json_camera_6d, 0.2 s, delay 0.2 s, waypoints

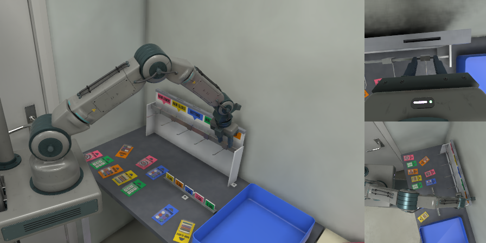R 186 89 1303, 15 70 69, 74 39 -55, 42. Base. Camera 906, 8 -86 -50
{"arm": {"position": [0.186, 0.089, 1.303], "rotation": [0.658, -0.597, 0.460, 0.737, 0.385, -0.555], "gripper": 0.042}, "base": [0.000, 0.000, 0.000]}

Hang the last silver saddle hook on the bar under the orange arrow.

{"arm": {"position": [0.177, 0.082, 1.293], "rotation": [0.659, -0.595, 0.460, 0.736, 0.384, -0.557], "gripper": 0.042}, "base": [0.000, 0.000, 0.000]}
